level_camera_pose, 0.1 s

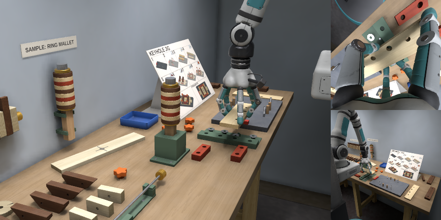R 235 367 1060, 0 100 -1, -90 0 43, 58, tips 0 -37 146, 102 -34 138, 20 31 146, -21 31 146, -102 -34 138. Base. Camera 1309, 0 32 95, 100 1 0
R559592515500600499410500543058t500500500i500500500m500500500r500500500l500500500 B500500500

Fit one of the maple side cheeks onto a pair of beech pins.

R567592528500600499410500544043t500527487i494503504m493476490r508478491l506502504
